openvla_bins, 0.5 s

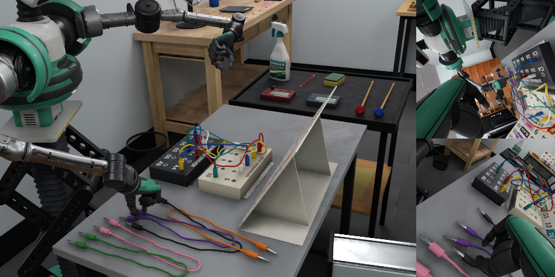R -180 195 1177, -1 88 48, 44 -43 79, 8, tips 15 30 125, 16 64 125, 7 43 73, -10 41 64, -22 39 59. L 58 -248 1506, 27 77 -58, 96 -17 21, 8, tips 15 -30 124, 15 -63 125, 6 -43 74, -10 -40 66, -22 -39 59. Base. Camera 1550, -7 -89 -46

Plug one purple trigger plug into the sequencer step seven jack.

135 117 135 127 127 123 21 128 128 128 128 128 128 128 128 128 128 128 128 128 128 129 128 128 128 128 128 128 23 128 128 128 128 128 128 128 128 128 128 128 128 128 128 128 128 128 128
